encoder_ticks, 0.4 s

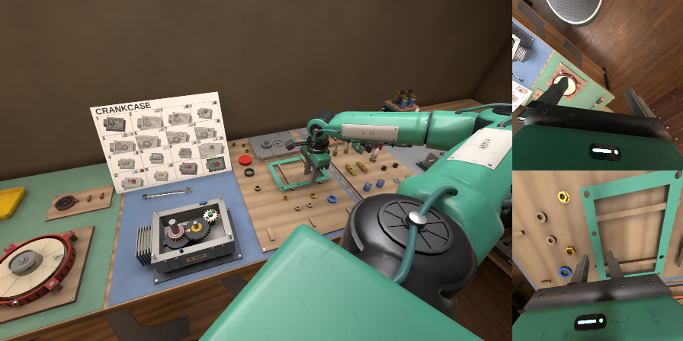R joints 86 105 -103 111 -95 73 -53, 343 -623 46, 0 1 -100, 86 -51 0, 34. L joints 151 55 -124 108 126 -99 46, 465 315 429, 0 0 -100, 0 100 0, 110. Torso joints 630. Base. Head -49 42. Camera 108 -64 597, 49 -55 -68, -75 -66 0
3031,3243,871,3305,968,2884,1443,34,3768,2669,640,3277,3484,924,2571,110,630,0,0,2048,1494,2530

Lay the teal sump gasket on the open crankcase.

3034,3245,867,3302,966,2883,1438,34,3768,2670,640,3278,3483,924,2572,110,630,0,0,2048,1496,2530
